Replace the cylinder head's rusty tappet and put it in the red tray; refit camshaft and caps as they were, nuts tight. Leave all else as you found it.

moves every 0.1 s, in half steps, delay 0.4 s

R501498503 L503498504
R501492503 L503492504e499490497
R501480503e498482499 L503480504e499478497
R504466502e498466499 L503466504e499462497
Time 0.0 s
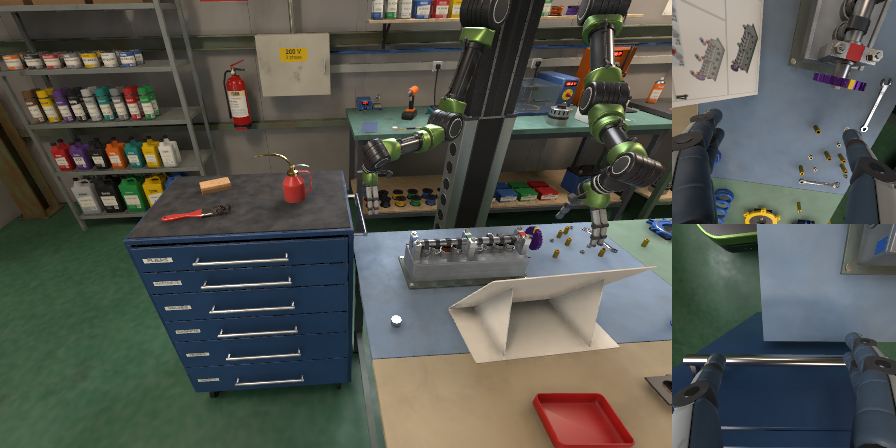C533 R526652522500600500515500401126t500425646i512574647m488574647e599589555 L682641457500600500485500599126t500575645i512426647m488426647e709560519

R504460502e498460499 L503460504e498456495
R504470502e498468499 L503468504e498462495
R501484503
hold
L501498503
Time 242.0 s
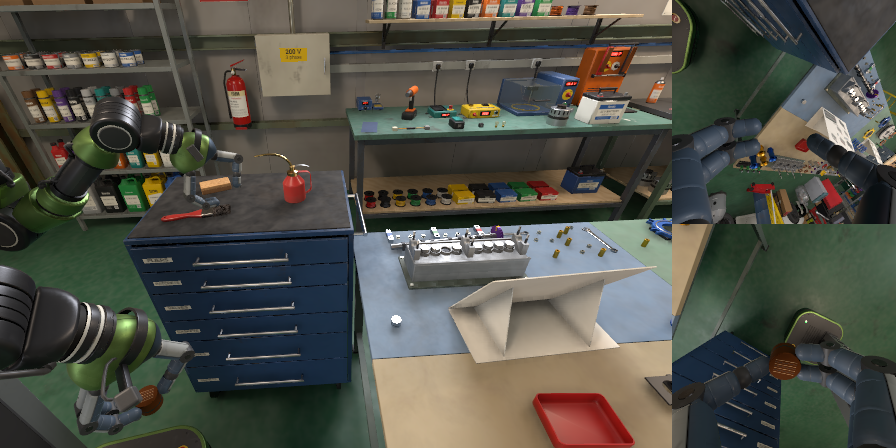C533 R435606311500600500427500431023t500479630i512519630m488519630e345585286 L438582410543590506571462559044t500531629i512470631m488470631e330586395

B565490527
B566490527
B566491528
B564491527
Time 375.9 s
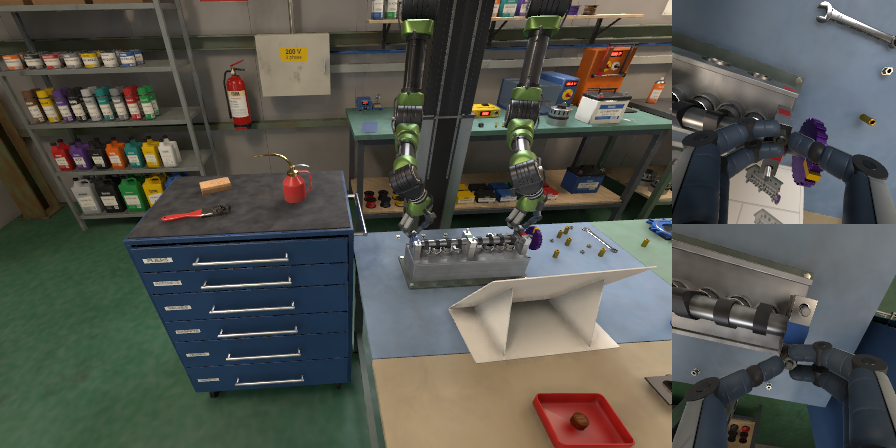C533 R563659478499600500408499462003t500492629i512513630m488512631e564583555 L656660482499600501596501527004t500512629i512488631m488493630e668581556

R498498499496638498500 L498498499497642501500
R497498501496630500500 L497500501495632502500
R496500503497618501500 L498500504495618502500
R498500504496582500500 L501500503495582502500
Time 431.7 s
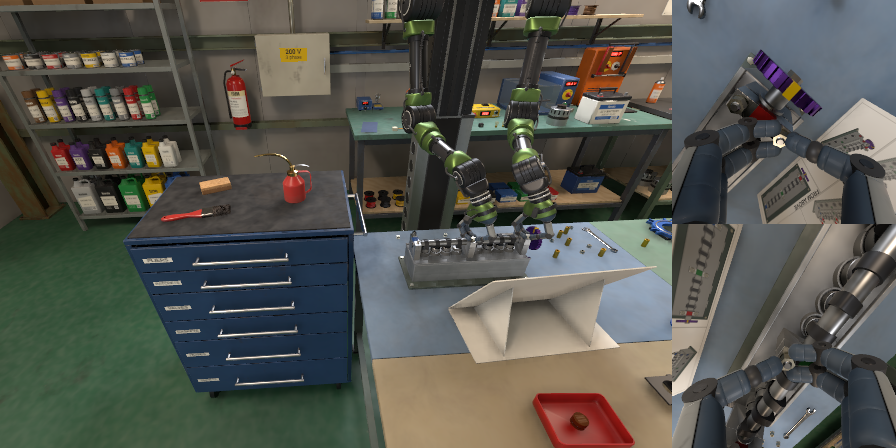C533 R610660467500600501436500577004t500490628i512513630m488509629e575584561 L656660469500600500564500423003t500510629i512489631m488491631e672583563

R501496503500448500500t500498500i500503500m500503500 L501496503500448500500t500507501i500495500m500493500
R500494504499412502500t500497500i500504500m500504500 L500494504500412500500t500507501m500493500
R499494506499382502500t500497500i500504500m500504500 L500492504500382500500t500507502i500495500m500494500
R500496504498366499500t500497500i500501500 L502496505503368499500t500503501i500498500m500498500
R498498504501358498500 L501498503503358499500t500501500
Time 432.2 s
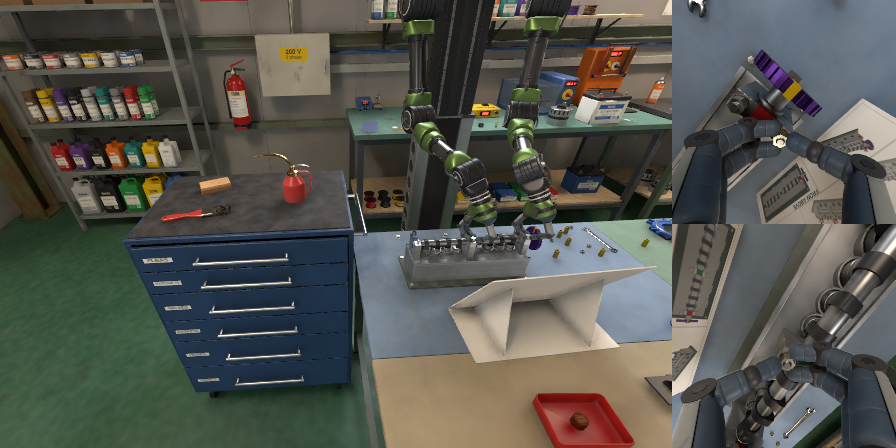C533 R610660467501600501435500576005t500489629i512513631m488509630e574584561 L656660469499600500566501425004t500511628i512489631m488491631e671583562

R498498504501354498500t500498500m500501500 L501498503503354499500t500499500
R498496504503354499500m500502500 L500496504503354499500
R500496504503354499500t500501501i500498500m500499501 L502496505503354499500t500498500i500502500m500502500
R500498504502354501500t500504501i500495500m500496501 L502498508504354500500t500495500i500505500m500505500
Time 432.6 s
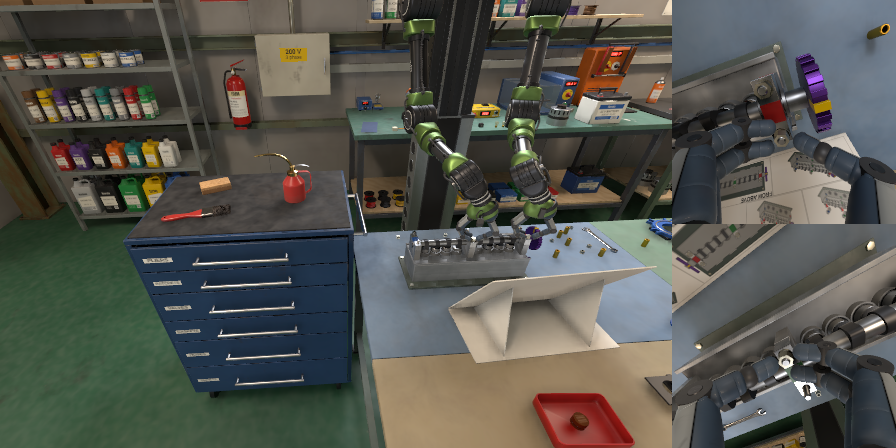C533 R610659468499600500403499525012t500486629i512517631m488513630e575583554 L656659470499600500597501476018t500518630i512483631m488483631e668580553

R499500506502356501500 L501500507504356502500t500495500
R499502506502390501500t500505500i500495500m500495500 L498502508504390502500t500499500i500505500m500505500
Rt500500501i500495500m500499500 Lt500502500i500505500m500505500
R501500503502482501500t500501499i500499499m500499499 L499500502502484501500i500505500m500505500
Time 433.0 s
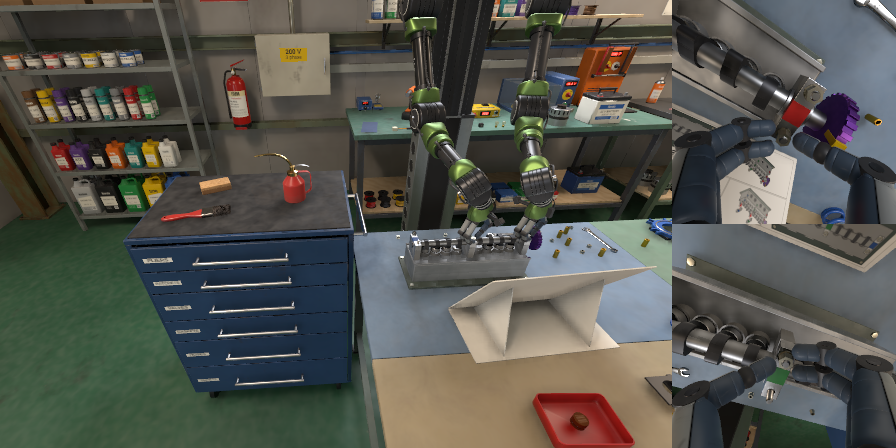C533 R610659468500600499418500442014t500484629i512516631m488515630e578576539 L656659470499600499581501558016t500517630i512484631m488484631e665572539

R500500504501504503500t500504498i500497498m500496498 L501500503500506500500i500505500m500505500
R502500505501540503500t500507495i500494496m500494496 L502500505499542502500i500506500m500506500
R503498504499586502500t500508494i500493496m500493496 L505498507499586502500t500498499i500502498m500502498
R503498504499624502500t500508495m500492496 L505498507499624502500t500494497i500504497m500504497
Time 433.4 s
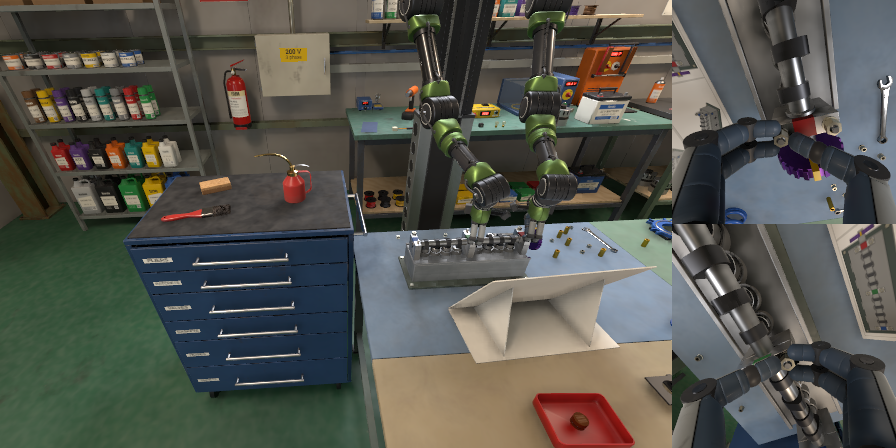C533 R610659468501600500471500404006t500489629i512512631m488511631e583570529 L656660471500600500529500596008t500513629i512488631m488489631e668568531

R503496504499640502500 L504498505498642499500t500490495i500506495m500505495
R504496502500646500500 L504498502498646499500i500508495m500505497
R503496499501646498500i500492496 L504498502498648499500i500509495m500506497
R503496499501648498500 L504496500499648497500
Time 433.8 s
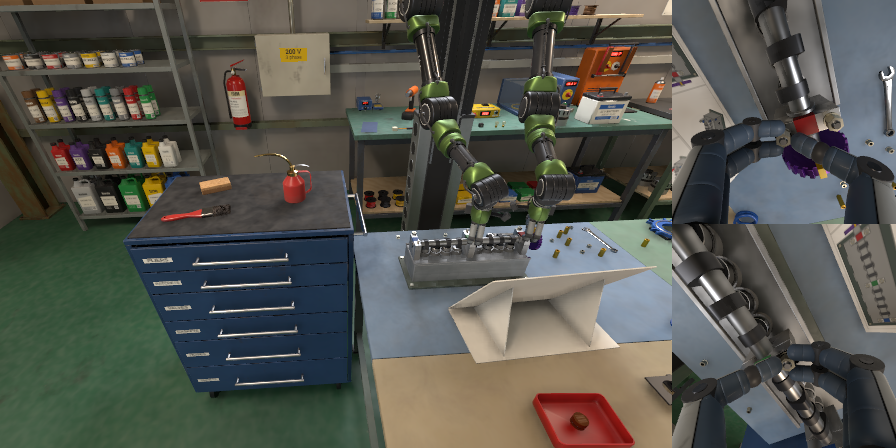C533 R610660468500600500463501407004t500490628i512512631m488511630e582571531 L656660470499600500537500593006t500515629i512492632m488493631e667569533

R503498499500646500500 L503496499497648496500
R501498498498642499500 L503498499497642496500i500510494
R497500501498636499500 L503498499496636498500
R499500502496612498500 L503498499496610498500t500496498i500506497m500503498
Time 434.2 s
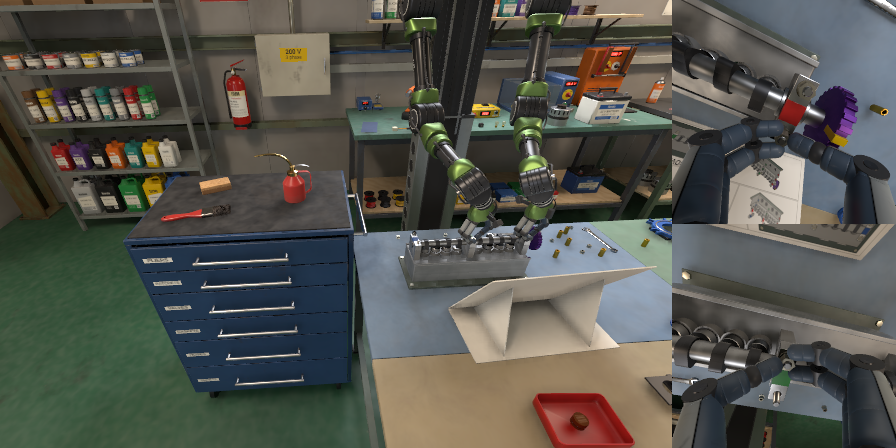C533 R610660468499600500404499473004t500490628i512512631m488510630e576579545 L656660470498600500596502527002t500512628i512491631m488494630e666575544

R499500502496570498500 L503498499496566498500t500499500i500501500m500501500
L504498502496504498500t500501500i500499500m500499500
L503496504498438499500t500503500i500497500m500497500
L503494504500390500500t500504500i500496500m500496500
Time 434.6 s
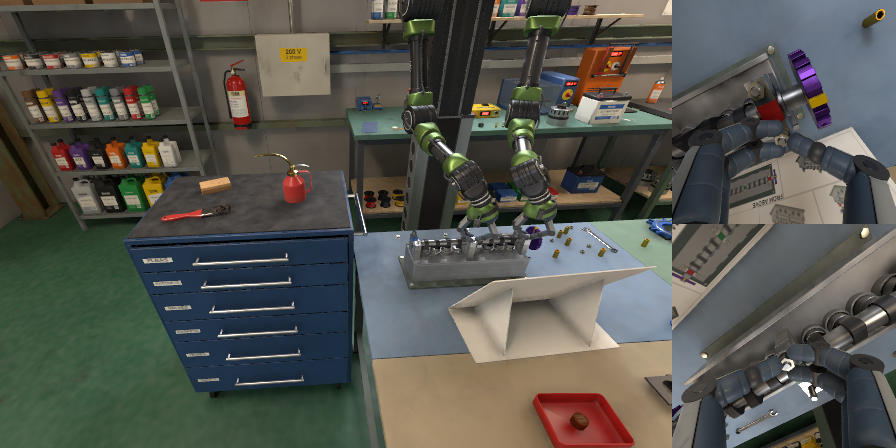C533 R610660467499600502416499554003t500490628i512511631m488510630e575583558 L656660470498600501585502447002t500512628i512491631m488495630e669581558

L502494505501364498500t500504500i500495500m500495500
L502494505503356499500t500502500i500496500m500496500
L502496505503354499500t500499499m500497499
L503496504503354499500t500499500i500497500m500497500
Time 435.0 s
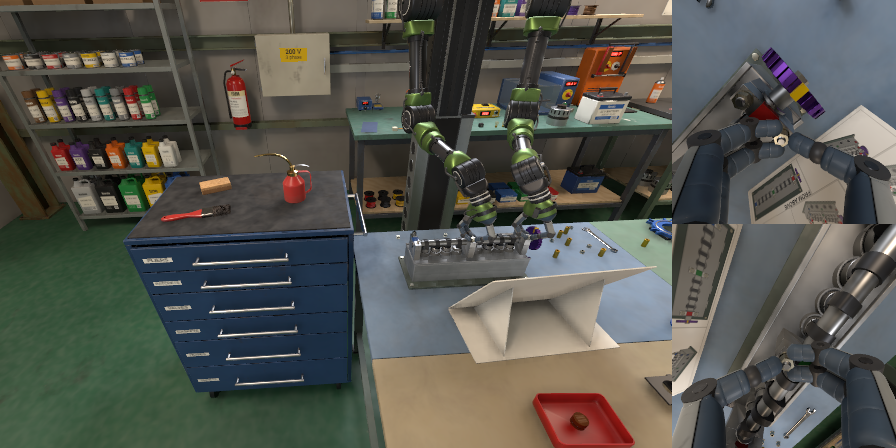C533 R610660467501600501436500577004t500490628i512511631m488510630e574584561 L656660469499600500576501435004t500513628i512490631m488494630e671582560

L502498505503354499500t500499500i500498500
L500498504503354499500t500497502i500506499m500504501
L500500504502354501500i500506499
L498500504502378501500t500496501i500506499
